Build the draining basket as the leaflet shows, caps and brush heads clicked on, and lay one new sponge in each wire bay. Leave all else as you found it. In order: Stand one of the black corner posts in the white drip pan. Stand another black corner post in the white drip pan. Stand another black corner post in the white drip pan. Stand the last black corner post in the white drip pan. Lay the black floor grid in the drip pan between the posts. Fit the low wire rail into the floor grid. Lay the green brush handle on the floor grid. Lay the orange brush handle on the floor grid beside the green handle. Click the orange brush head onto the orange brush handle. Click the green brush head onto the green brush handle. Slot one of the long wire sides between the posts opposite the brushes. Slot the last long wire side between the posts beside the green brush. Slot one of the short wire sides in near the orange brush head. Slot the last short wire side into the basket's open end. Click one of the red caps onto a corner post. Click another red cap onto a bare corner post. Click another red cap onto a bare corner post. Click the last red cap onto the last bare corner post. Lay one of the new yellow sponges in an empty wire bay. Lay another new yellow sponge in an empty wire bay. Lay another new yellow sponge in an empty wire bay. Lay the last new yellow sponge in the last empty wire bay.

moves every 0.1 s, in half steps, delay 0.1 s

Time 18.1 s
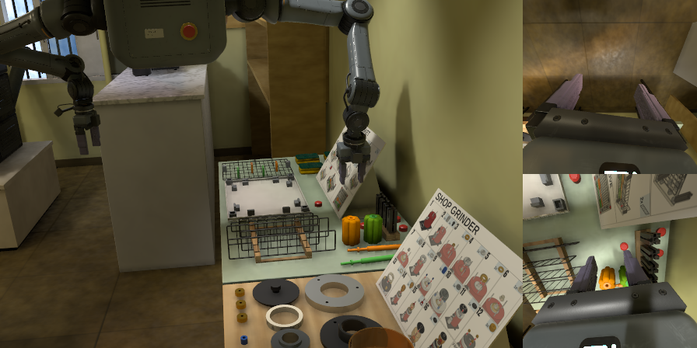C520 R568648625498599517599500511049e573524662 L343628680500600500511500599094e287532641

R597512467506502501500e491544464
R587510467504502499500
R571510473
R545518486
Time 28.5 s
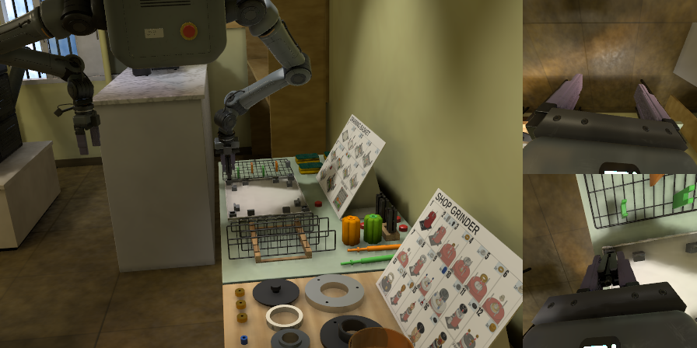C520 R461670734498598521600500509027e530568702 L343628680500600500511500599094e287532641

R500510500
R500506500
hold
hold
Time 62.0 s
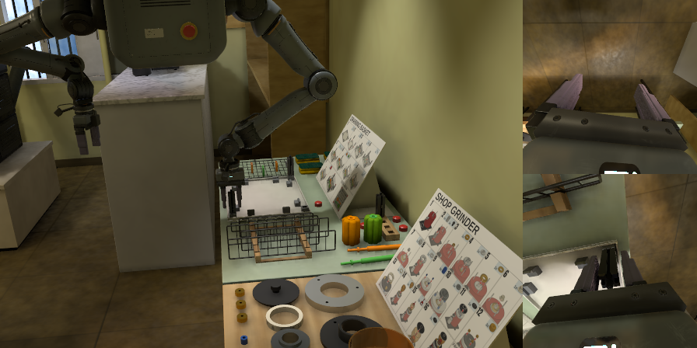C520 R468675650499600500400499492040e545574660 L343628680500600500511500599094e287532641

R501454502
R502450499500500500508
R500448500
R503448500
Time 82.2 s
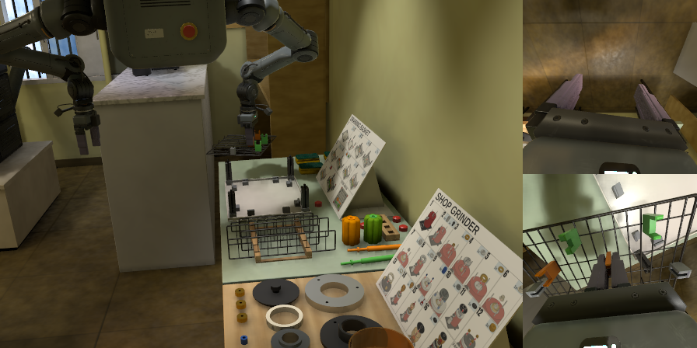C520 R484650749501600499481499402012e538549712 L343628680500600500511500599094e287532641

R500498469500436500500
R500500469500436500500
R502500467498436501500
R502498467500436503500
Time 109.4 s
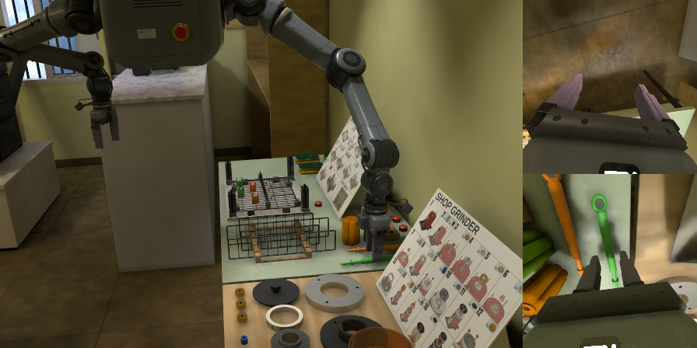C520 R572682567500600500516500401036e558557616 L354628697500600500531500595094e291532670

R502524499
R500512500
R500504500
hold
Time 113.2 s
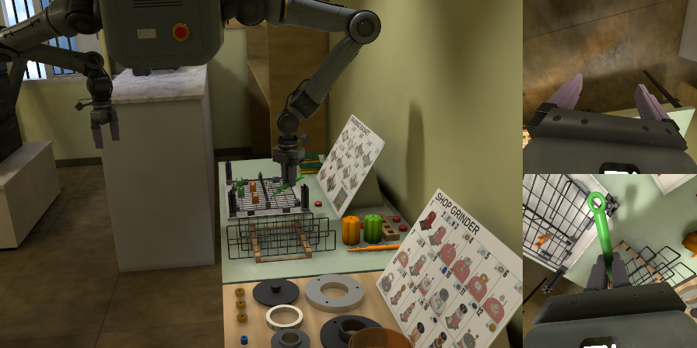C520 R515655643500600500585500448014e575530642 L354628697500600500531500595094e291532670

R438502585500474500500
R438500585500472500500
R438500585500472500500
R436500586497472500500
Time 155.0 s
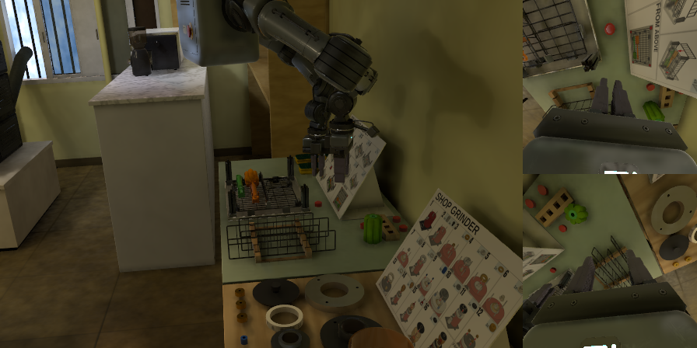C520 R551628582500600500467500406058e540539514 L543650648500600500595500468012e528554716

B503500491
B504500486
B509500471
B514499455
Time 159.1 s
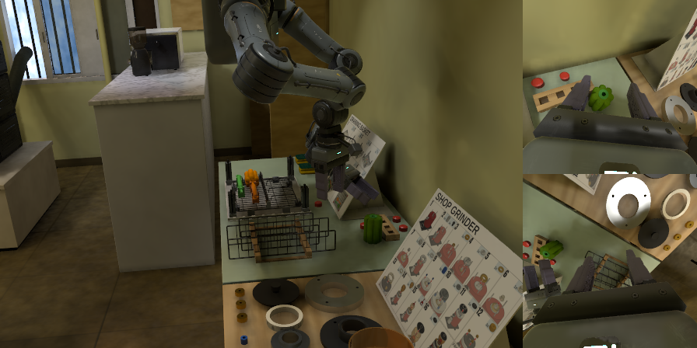C520 R539628553500600500429500429058e498539495 L578653600568551447446486417067e568566683

L508514491501514473500e457542504
L505524493500508487500e463534505
L502528499e466530510
L498522501e474522509
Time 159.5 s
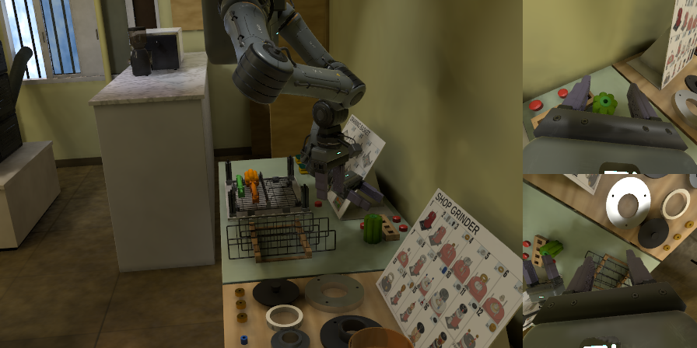C520 R539628553500600500429500429058e498539495 L580656597571538440436500423067e559575684

L498512501500500500500e485512504
hold
hold
hold
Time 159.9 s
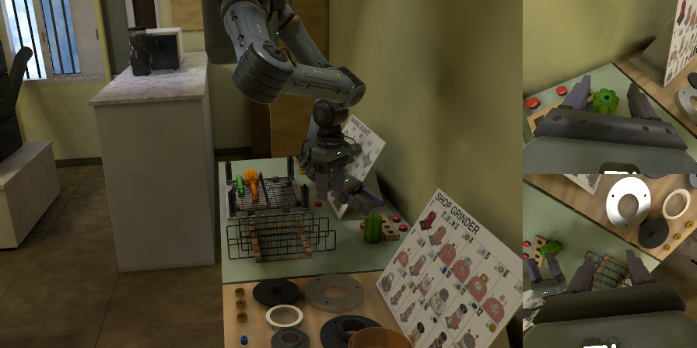C520 R539628553500600500429500429058e498539495 L579659598571538440436500423067e555578686

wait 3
L500516500e483512501
L502532499500500497500e463526502
L498544501e453532500
L498544501e451528497
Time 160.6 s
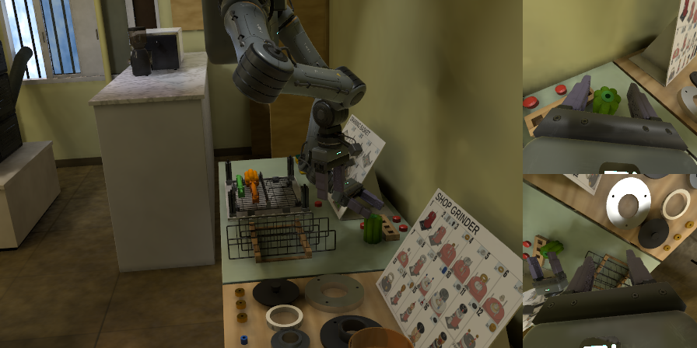C520 R539628553500600500429500429058e498539495 L580662597571537440436500423067e551581686

L500538500e458520493
L500528500e468514493
L498514501e483506498
L498504501
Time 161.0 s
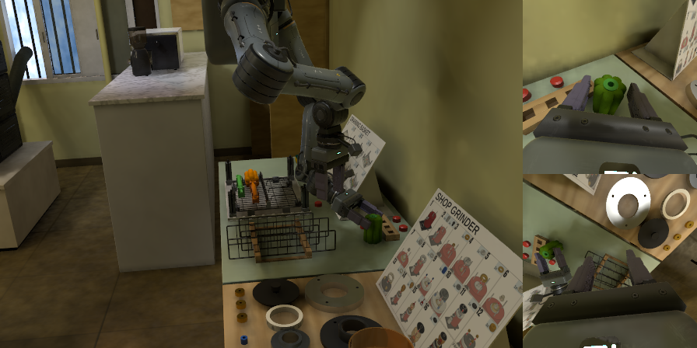C520 R539628553500600500429500429058e498539495 L580671597571537440436500423067e542586684

hold
L500500500500500500460
L500500500500500500460
L500500500500500500460
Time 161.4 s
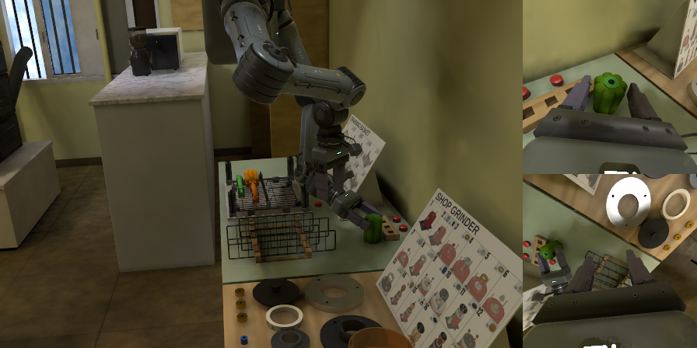C520 R539628553500600500429500429058e498539495 L579671598571537440436500423067e541586684

hold
L500500500500500500460
L500500500500500500460
L500500500500500500490
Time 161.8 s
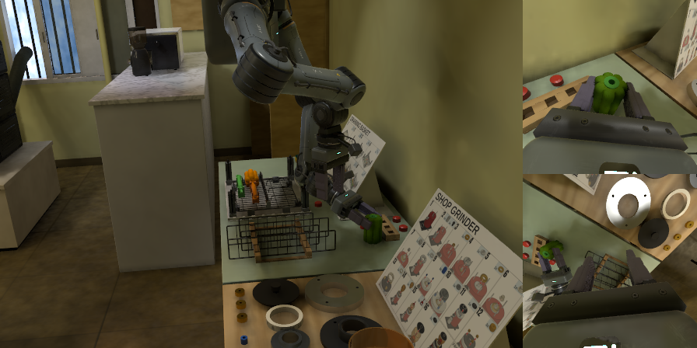C520 R539628553500600500429500429058e498539495 L580671598571537440436500423051e541586684

L500500500500500500490
L500500500500500500490
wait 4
L500482500e512496518
L500462500e524492535
L501442502e531488547
L498426504497500503500e535484552
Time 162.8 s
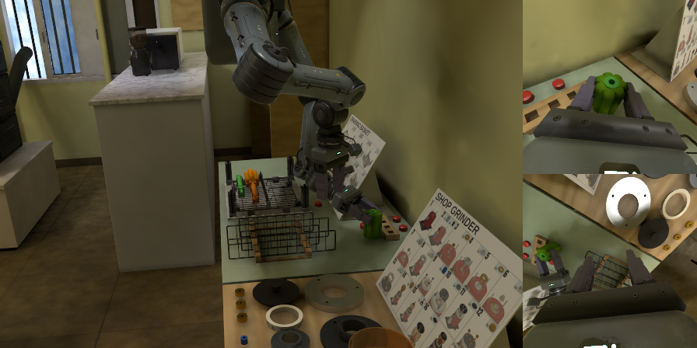C520 R539628553500600500429500429058e498539495 L579666598571537440436501423051e544586688

L478428521491494515500
R500502503500500500460 L455442540484486531500
R494508518501502502460 L435468556477478542500
R488512536501506502460e519522510 L423494566474474550500
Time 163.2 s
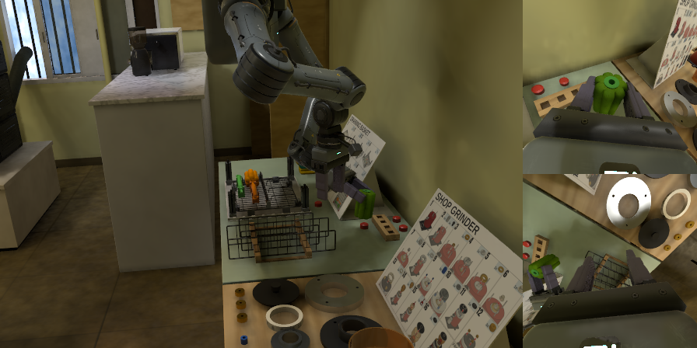C520 R539628553500600500429500429058e498539495 L573651604569544442443484420051e550582702

R481520559503510500500e537526516 L418506570472472554500
R480528579504514502460e553532524 L418508570472474554500
R477532589505516503471e559542534 L419506569474472553500
R475534593505516503500e560546541 L419506569476468553500
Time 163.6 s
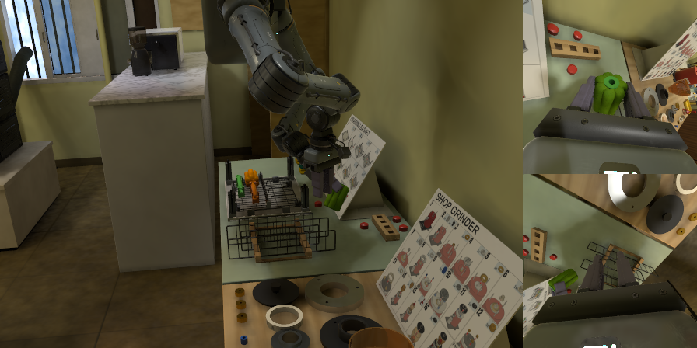C520 R535633567499600503423501436019e506545499 L555652619559559445474449418051e544583719

R473534593505516503500e555552548 L417506569479466551500
R474534594507516502500e555548554 L417506569481464549500
R472534595506516501500e548552559 L419506569482464551500
R475532593504516502500 L419504569484462550500
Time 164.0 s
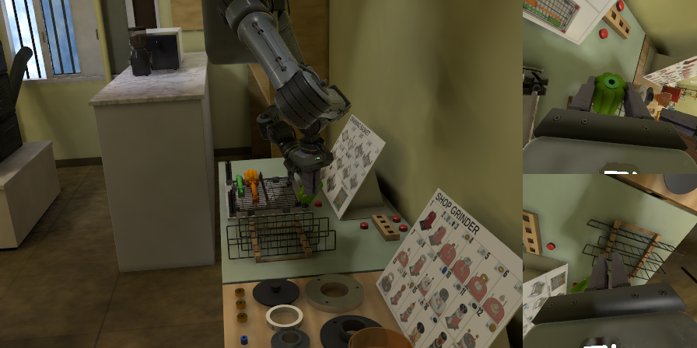C520 R529641588498600507416502446012e519556510 L536653634548571449520434427051e535581733

R474534594505516503500 L419504569487460550500e468476555
R473534593505516503500 L417504569487460550500e472472554
R474534594505516503500 L418504567490458547500e468470552
R475532596507516502500 L418504570491456546500e465470549
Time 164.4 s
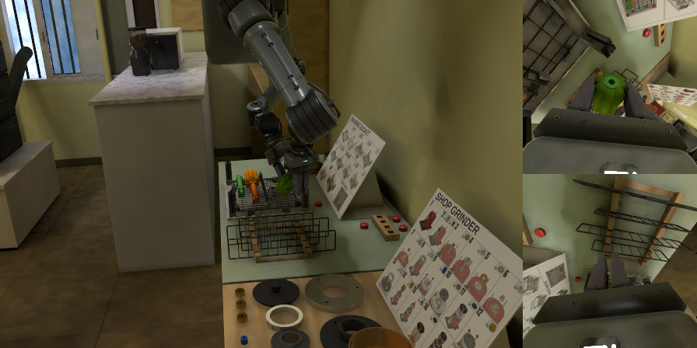C520 R523649609497599511410502457012e525569525 L518654650533582453564444447051e528576747

R474532594507516502500 L418504570494454546500e469468547
R473534593504516502500e479548569 L417504569497454547500e472466544
R474534594504516502500e475544570 L418502570498452545500e475462542
R474532594507516502500 L417502566500452544500e478464536
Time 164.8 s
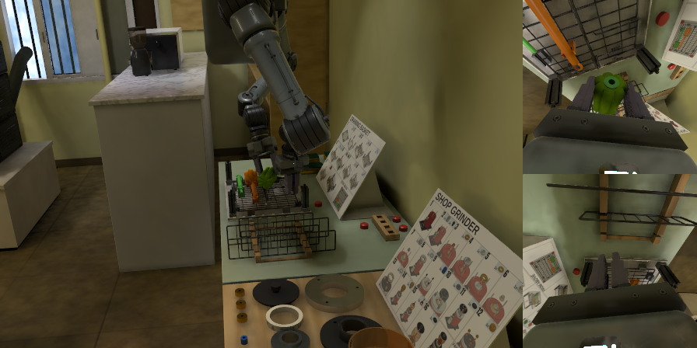C520 R517657631497599516405502469012e523581542 L499654665519589459593470478051e520568757

R475532593507516502500 L414512550500456541500e478478523
R477532592507516502500 L415524529498464535500e479498507
R475532593507516502500 L433532498499478521500
R476532590504516502500 L456536472
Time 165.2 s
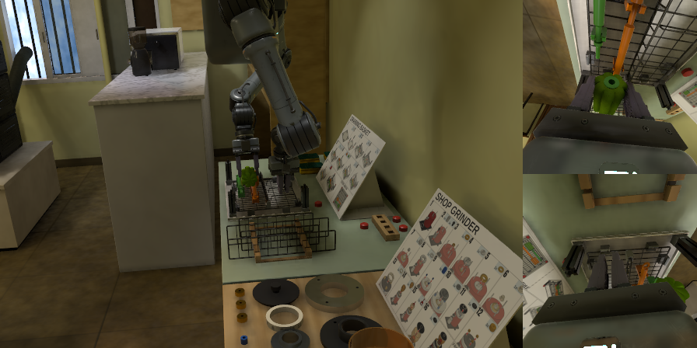C520 R512664652497598521402501481012e520587557 L481658675504593462600498507051e515564762

R478532577504514502500 L477534472
R483532561506510501500 L491528486500500500500
R494534536504506499500 L499526496
R499532511 L500522500
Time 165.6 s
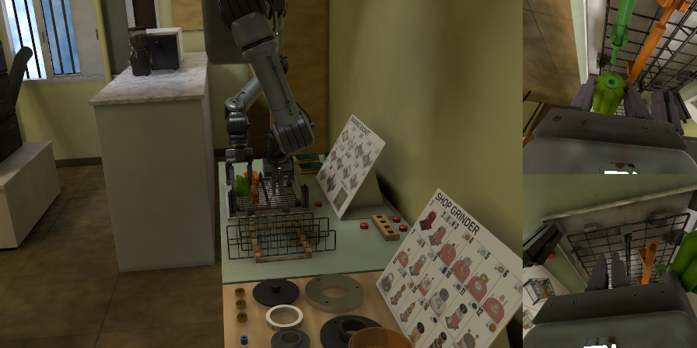C520 R507672668498597524400500491012e517590571 L476665670504593463600500509051e512571756

R500520500 L499512498
hold
hold
hold
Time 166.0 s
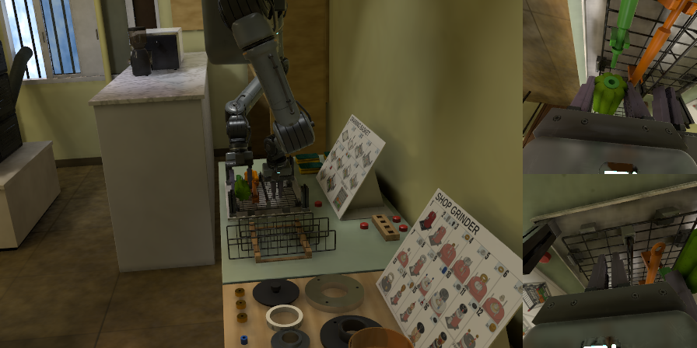C520 R507675669498597524400500491012e517590574 L476668670504593463600500509051e512572755

hold
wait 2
R500510500 L497504500501502502500
R499520498500500503500 L494508499
R500522497 L494512499
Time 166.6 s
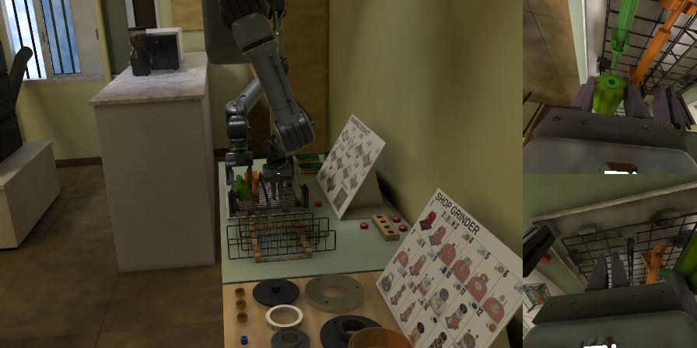C520 R507677668498597524400500491012e518590574 L476668670503593463600500508051e512572755

R500520497 L497514500
R499516498 L500516500
R500512500 L500516500
R498510501 L500516500
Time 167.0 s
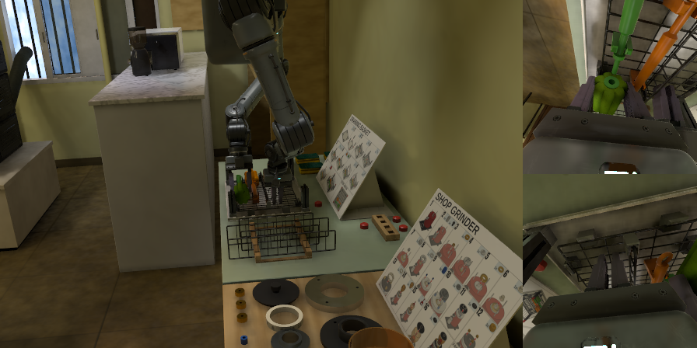C520 R507681668497597524400499491012e517590575 L475671670503593463600500508051e512573754

R500512500 L500514500
R500516500 L501512502
R500520500 L503510503
L504506505
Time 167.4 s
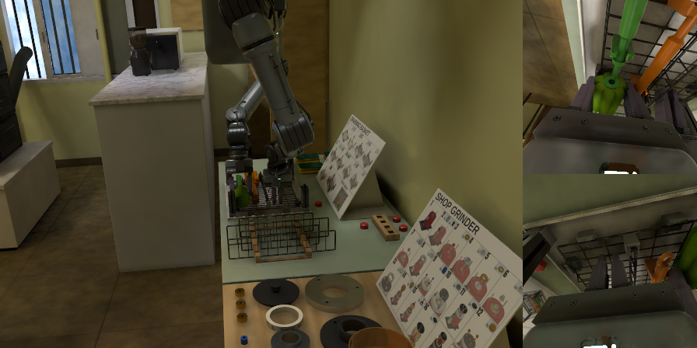C520 R507681668497597524400499491012e517590575 L475675670503593463600500508051e511574752

L504504505
hold
hold
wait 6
R500524500 L501498507503500500500
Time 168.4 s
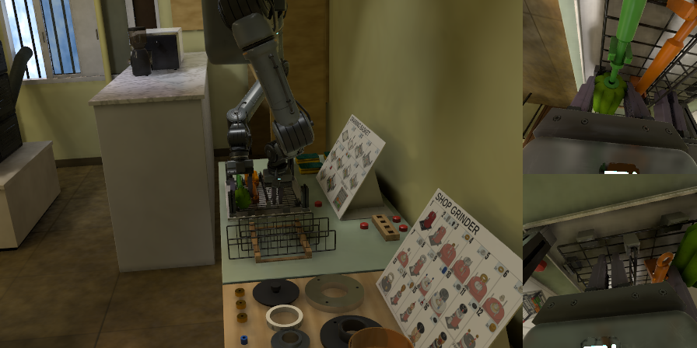C520 R507681668497597524400499491012e517590575 L476675670503593463600500508051e512574752

R500526500
L500498510
L500498513
L499500514
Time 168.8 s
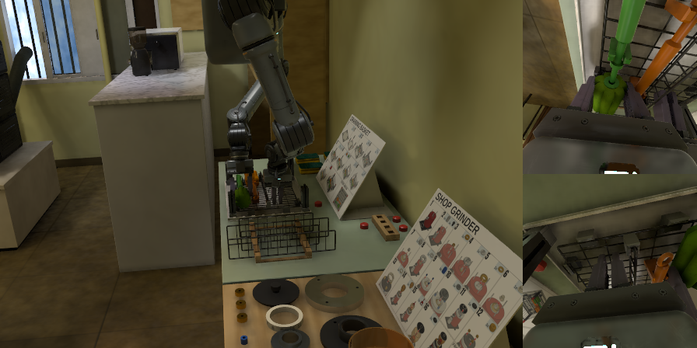C520 R507681668497597524400499491012e517590575 L476675671502593464600500508051e512574753

L500500513
L500498516
L500498518e507494505
L499498521
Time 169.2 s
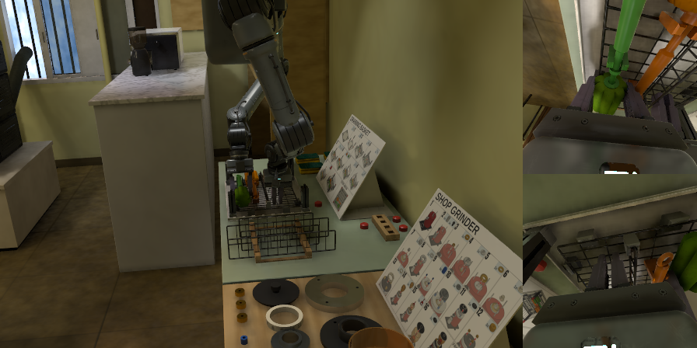C520 R507681668497597524400499491012e517590575 L475675673502593464600500508051e512573754

R499528498 L498500520
L498500523
L498500525
L497500528
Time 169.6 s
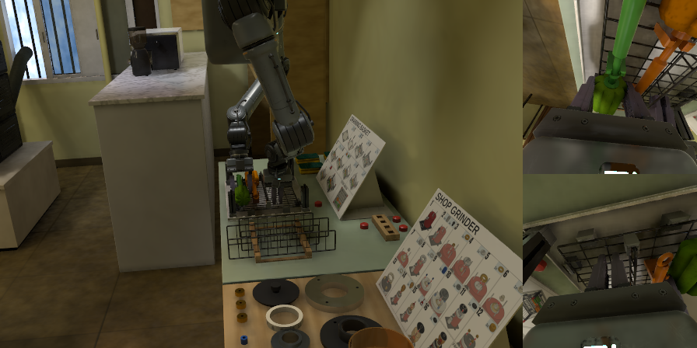C520 R507681668497597524400499491012e517590576 L475675676503593463600500508051e512572755

L497502528
L497504534
L495504538
L495504541
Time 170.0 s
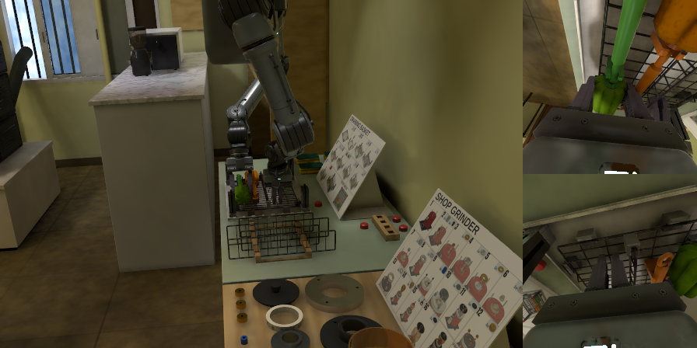C520 R507681668497597525400499491012e517590576 L475675678503592462600501509051e512570757

L496506539
hold
L497506534
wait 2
L498502517504500499500
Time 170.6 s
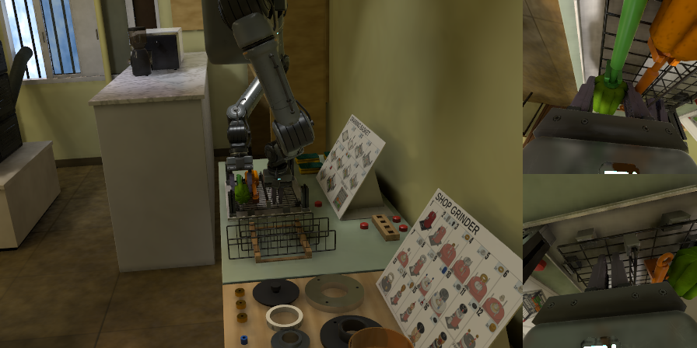C520 R507681668497597525400499491012e517590576 L475675680503592462600501509051e512569758

L501500504503500500510
L501500502500500500509
hold
hold
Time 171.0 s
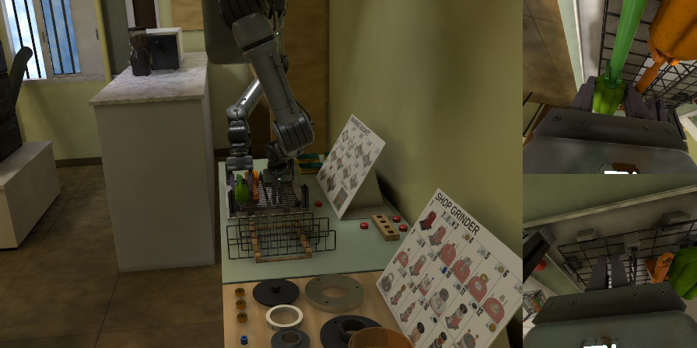C520 R507681668497597525400499491012e517590575 L475675680503592462600500509058e512569758

R499524498 L501498502
R499514498500500500500 L500484500
R500502500501500502500e507498499 L500468500
R500500500 L500460500
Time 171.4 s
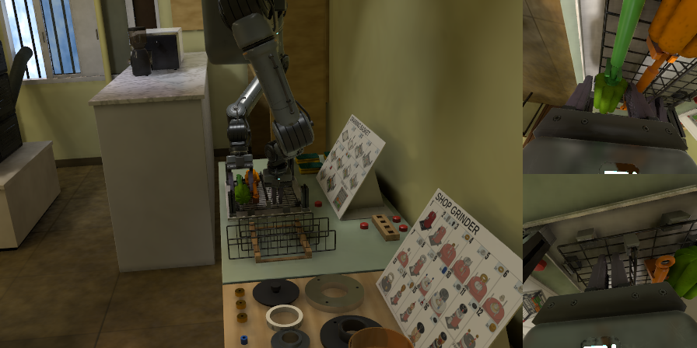C520 R507681668497597524400499491012e517590575 L475673680503592462600500509060e512569758

R500498500 L500456500e506482513
R500482500 L497454500
R500466497 L500452500
R504460483 L500442500
